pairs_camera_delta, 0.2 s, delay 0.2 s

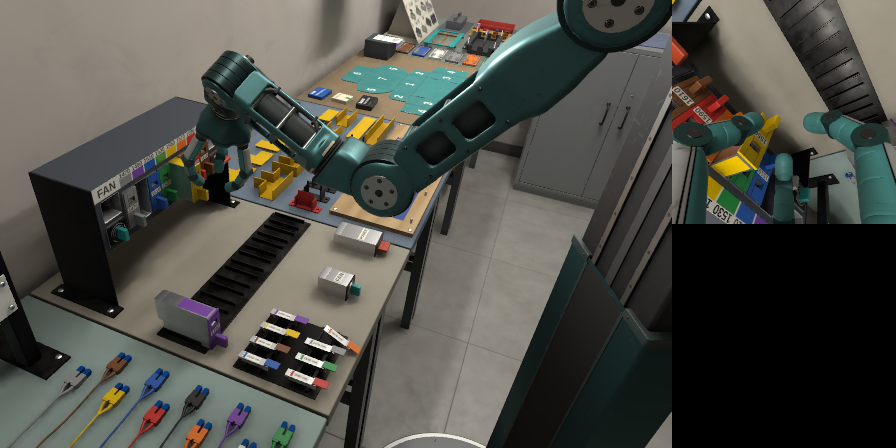R -218 -87 932, -28 72 64, 3 67 -74, 44, tips 0 -31 152, 26 15 152, -26 15 152. Base. Camera 684, 7 -81 -58

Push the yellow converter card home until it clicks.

position x=+19 y=+31 z=+33 rotation rx=+3.2 ry=+5.2 rz=+10.9 grip=-1 thumb thumb_x=+0 thumb_y=+0 thumb_z=+0 index index_x=+0 index_y=+0 index_z=+0 middle middle_x=+0 middle_y=+0 middle_z=+0 | base forward=+0 left=+0 turn_left=+0.0
